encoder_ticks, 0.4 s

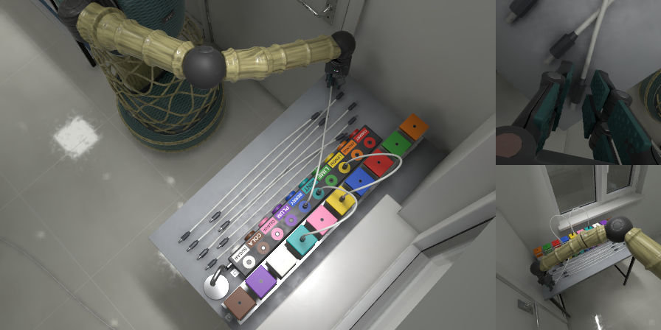R joints 110 -4 60 78 117 63 131, 754 260 55, 4 3 -100, -87 -49 -5, 22. Torso joints 563. Base. Camera 1115 -549 1630, -23 22 -95, 74 67 -2
3297,2002,2727,2932,3377,2770,3543,22,563,0,0,2048

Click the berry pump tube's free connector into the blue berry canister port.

3279,1997,2710,2938,3362,2745,3560,22,563,0,0,2048
